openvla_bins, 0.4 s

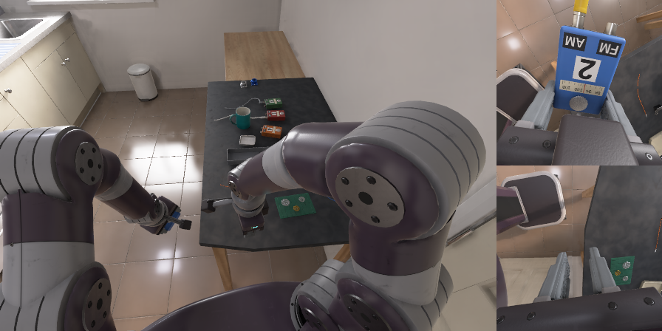R -3 161 611, -2 60 80, -28 -77 58, 30. L -251 171 739, -4 33 94, 49 -81 31, 64. Base. Camera 833, 0 -66 -75

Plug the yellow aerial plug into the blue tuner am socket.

128 128 128 128 128 128 83 116 132 126 116 106 77 147 128 128 128
